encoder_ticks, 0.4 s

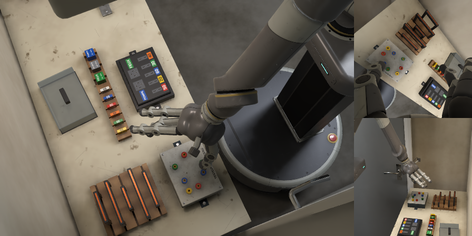R joints -23 25 -10 132 21 -6 45, 570 100 191, 48 2 -88, 59 -75 30, 142, tips 0 -84 176, 30 124 157, 0 81 178, -30 124 157. Torso joints 939. Camera 691 348 1256, -13 -29 -95, -91 41 0
1785,2333,1935,3552,2289,1977,2563,142,0,-84,176,30,124,157,0,81,178,-30,124,157,939

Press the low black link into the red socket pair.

1856,2462,2079,3502,2475,1744,2851,142,0,-84,176,30,125,157,0,82,178,-30,125,157,939
